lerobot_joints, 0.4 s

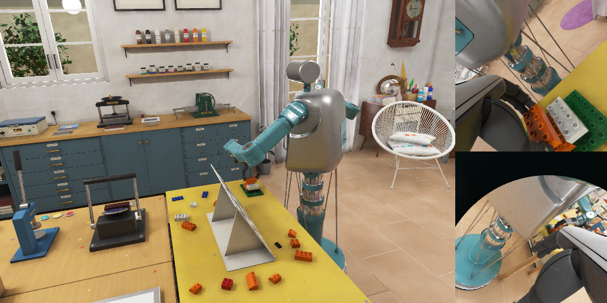R joints -54 41 89 136 129 -115 -74, 102 -398 290, 1 0 -100, 0 100 0, 96, tips 15 -12 123, 21 106 124, 4 106 125. L joints 39 60 -56 111 96 -85 -95, 291 251 77, 1 0 -100, 72 69 1, 59, tips 15 -10 125, 21 -83 125, 4 -84 125. Torso joints 337. Base. Camera -359 1590 756, 48 -81 -33, -87 -50 -5
{"right_j1.pos": -53.7, "right_j2.pos": 40.6, "right_j3.pos": 88.8, "right_j4.pos": 136.2, "right_j5.pos": 128.8, "right_j6.pos": -115.0, "right_j7.pos": -74.1, "right_grip.pos": 100, "right_thumb_x.pos": 15.1, "right_thumb_y.pos": -12.0, "right_thumb_z.pos": 123.1, "right_index_x.pos": 21.2, "right_index_y.pos": 105.7, "right_index_z.pos": 124.2, "right_middle_x.pos": 4.1, "right_middle_y.pos": 106.2, "right_middle_z.pos": 125.3, "left_j1.pos": 38.8, "left_j2.pos": 59.8, "left_j3.pos": -55.9, "left_j4.pos": 111.5, "left_j5.pos": 96.3, "left_j6.pos": -84.7, "left_j7.pos": -95.1, "left_grip.pos": 61, "left_thumb_x.pos": 15.3, "left_thumb_y.pos": -10.0, "left_thumb_z.pos": 124.5, "left_index_x.pos": 20.9, "left_index_y.pos": -83.4, "left_index_z.pos": 125.1, "left_middle_x.pos": 4.0, "left_middle_y.pos": -83.9, "left_middle_z.pos": 125.0, "t1.pos": 337.4, "forward.pos": 0.0, "left.pos": 0.0, "turn_left.pos": 0.0}

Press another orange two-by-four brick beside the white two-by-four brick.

{"right_j1.pos": -53.7, "right_j2.pos": 40.6, "right_j3.pos": 88.8, "right_j4.pos": 136.2, "right_j5.pos": 128.8, "right_j6.pos": -115.0, "right_j7.pos": -74.1, "right_grip.pos": 100, "right_thumb_x.pos": 15.0, "right_thumb_y.pos": -11.9, "right_thumb_z.pos": 123.1, "right_index_x.pos": 21.2, "right_index_y.pos": 105.6, "right_index_z.pos": 124.3, "right_middle_x.pos": 4.0, "right_middle_y.pos": 106.2, "right_middle_z.pos": 125.3, "left_j1.pos": 38.4, "left_j2.pos": 59.4, "left_j3.pos": -56.3, "left_j4.pos": 110.6, "left_j5.pos": 96.2, "left_j6.pos": -84.9, "left_j7.pos": -96.0, "left_grip.pos": 46, "left_thumb_x.pos": 16.1, "left_thumb_y.pos": -24.7, "left_thumb_z.pos": 123.3, "left_index_x.pos": 20.7, "left_index_y.pos": -74.1, "left_index_z.pos": 124.4, "left_middle_x.pos": 4.0, "left_middle_y.pos": -78.8, "left_middle_z.pos": 124.2, "t1.pos": 337.4, "forward.pos": 0.1, "left.pos": 0.1, "turn_left.pos": 0.0}
